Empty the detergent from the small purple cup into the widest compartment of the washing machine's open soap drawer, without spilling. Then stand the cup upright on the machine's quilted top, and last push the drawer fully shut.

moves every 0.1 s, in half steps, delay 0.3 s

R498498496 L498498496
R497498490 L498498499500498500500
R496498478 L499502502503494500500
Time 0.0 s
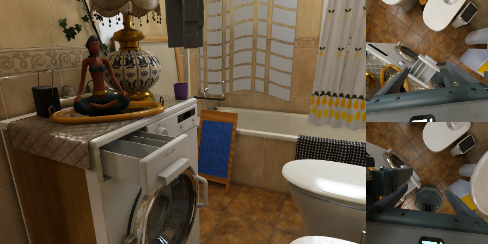C517 R500504389500600500526500403128e504447305 L505504423500600500526500403128e436447473

R496498455 L500506507504488501500
R494498427 L502512511507478500500
R492498401 L503516517512470501500
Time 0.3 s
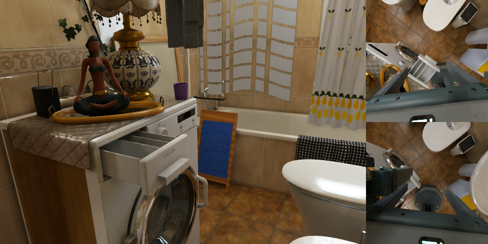C517 R500504388500600500526500403128e505447304 L505504423500600500526500404128e436447473

R490498384 L505522523514460501497
R488498376 L505526528517456500500
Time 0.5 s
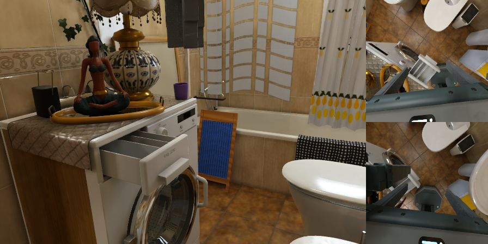C517 R500504385500600500526500403128e506448299 L505505424500600501530501405128e437447473

R488498373 L505528531517452500500
R488498373 L504528532517450500500
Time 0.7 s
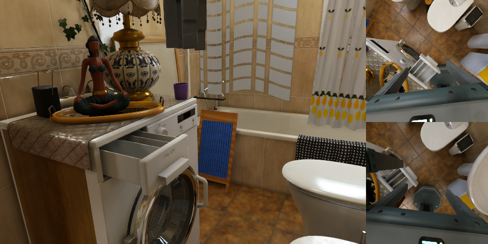C517 R499504377500600500526500403128e508448291 L505507426499600504538504408126e437448472

R488498373e504504382 L504528535517450500500
R489498371e499504378 L503530537518450503500
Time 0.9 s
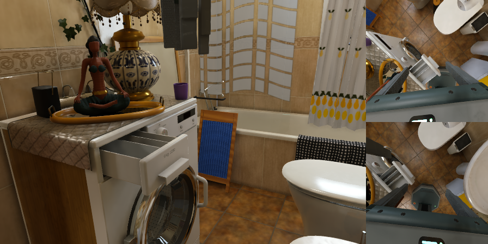C517 R499504368501600500526500403128e509449282 L506509428498600508549508413125e438448471

R489498371e493500377 L502530538518452503497
R489498374 L501530540518452506500
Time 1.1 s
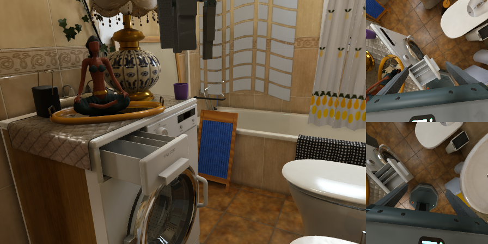C517 R498504358501600500526500403128e510450272 L506511431497599513561512422125e439449471

R488500380 L498530543519452508500
R489498399e487502426 L498530548519452508500e528488475
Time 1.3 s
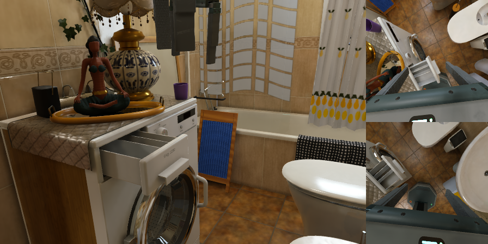C517 R497504348501600500526500403128e509450262 L507514434494598517571516432123e440450470

R492500423e484504427 L497530549517452510500e528490475
R493498451e492502457 L497530552517452510500e530484472
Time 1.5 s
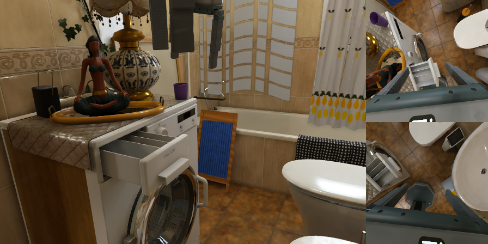C517 R496504338501600501526500403128e508450252 L507517437490597520579520443122e442451468

L495530555519452511496e532490469
L494530563521454512500e533500467
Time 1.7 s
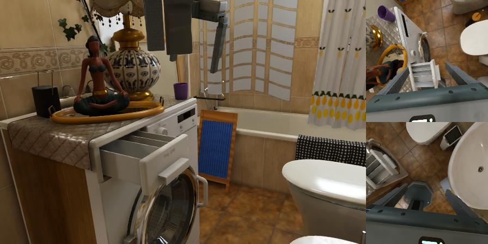C517 R495504330500600500526500403128e507450246 L507519441484596523586525455122e444450467

L494530567521454512500e535510466
L491534575522456514500e536514464
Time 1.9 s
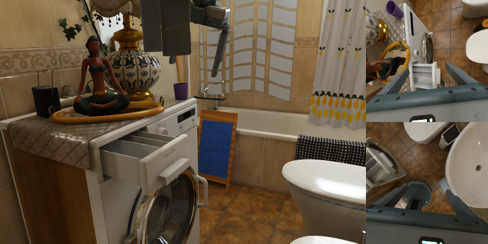C517 R495504326500600500526500403128e506450243 L507522445477594525590530468119e446449465

L492534580525456513496e540512458
L490532589529458511500e543518454
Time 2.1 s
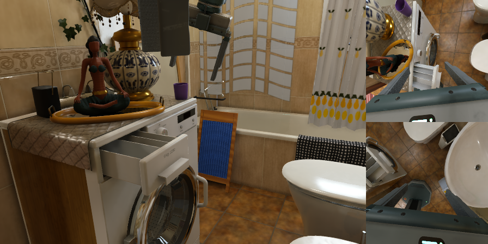C517 R495504325500600500526500403128e506450242 L507524450471592527592535482118e448449462

L490532596532462511500
L488532605536466508500
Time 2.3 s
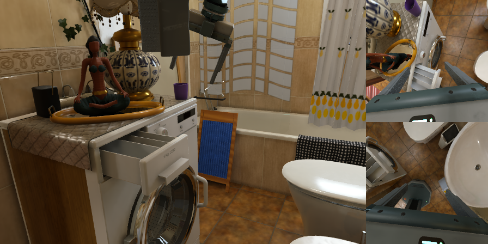C517 R495504325500600500526500403128e506450242 L506527457463589528592539496114e451450460

L486532616541472505496
L486530623544478500500
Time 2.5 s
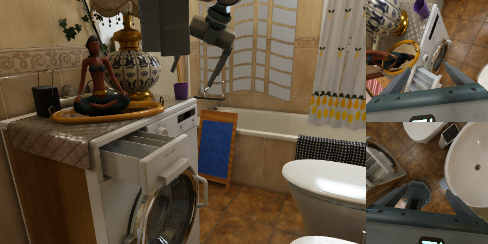C517 R495504325500600500526500403128e506450242 L506530462458586529591542506114e452450458

L486528626545484496500
L486526626546490491500
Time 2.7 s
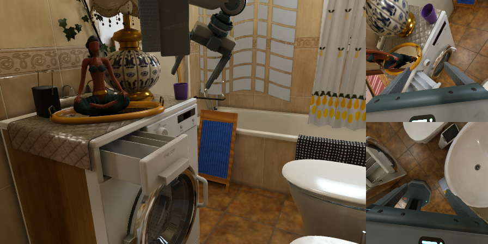C517 R495504325500600500526500403128e506450242 L505533472451581533587543523110e456455453

L489522625546498484497
L490520621547504479500
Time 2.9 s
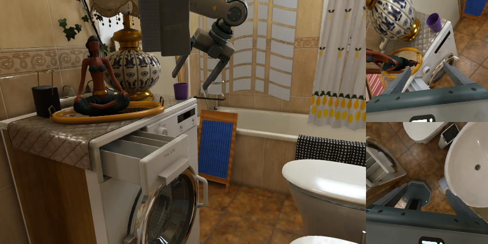C517 R495504325500600500526500403128e506450242 L504536482449576539585540533110e457458451

L491518619545510476500
L492514607540512475500
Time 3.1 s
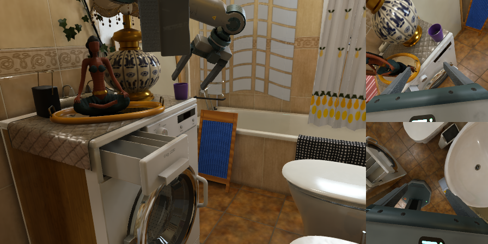C517 R495504325500600500526500403128e506450242 L504538492449572547585534541107e457461451

L494512594536514477500
L495508573528510481500
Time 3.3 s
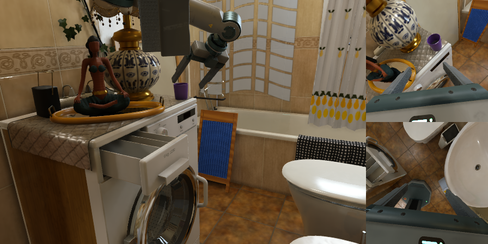C517 R495504325500600500526500403128e506450242 L503540502453568556587523544107e455461454

L495504551522508486500
L497500528
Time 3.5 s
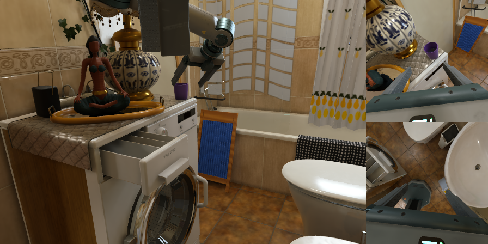C517 R495504325500600500526500403128e506450242 L503541511460565565589512543107e451461458

L498498513
hold
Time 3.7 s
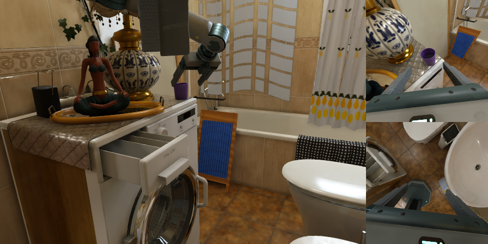C517 R495504325500600500526500403128e506450242 L502542517465561571591504541107e450462460

hold
hold
